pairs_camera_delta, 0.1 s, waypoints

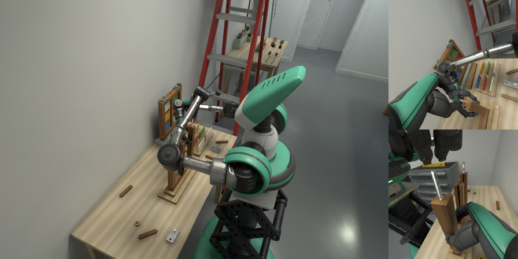R -23 60 1437, 57 78 25, -43 54 -72, 25, tips 14 26 125, 23 66 125, 6 66 126, -10 43 56, -22 42 51. L -9 -76 1329, -6 78 62, 43 58 -69, 9, tips 15 -35 124, 24 -59 125, 6 -59 125, -10 -40 66, -21 -39 59. Base. Camera 1158, 5 -78 -62

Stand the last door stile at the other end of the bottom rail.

R: position x=+0 y=+3 z=+2 rotation rx=+0.0 ry=+0.0 rz=+0.0 grip=-14 thumb thumb_x=+1 thumb_y=+21 thumb_z=-6 index index_x=-1 index_y=-8 index_z=-2 middle middle_x=-1 middle_y=-12 middle_z=-5 ring ring_x=+0 ring_y=+0 ring_z=+0 little little_x=+0 little_y=+0 little_z=+0 | L: position x=+0 y=+5 z=+4 rotation rx=+0.0 ry=+0.3 rz=-0.2 grip=+1 thumb thumb_x=+0 thumb_y=+0 thumb_z=+1 middle middle_x=+0 middle_y=+0 middle_z=+1 ring ring_x=+0 ring_y=+1 ring_z=+0 little little_x=+1 little_y=+0 little_z=+0 | base forward=+0 left=+0 turn_left=+0.0
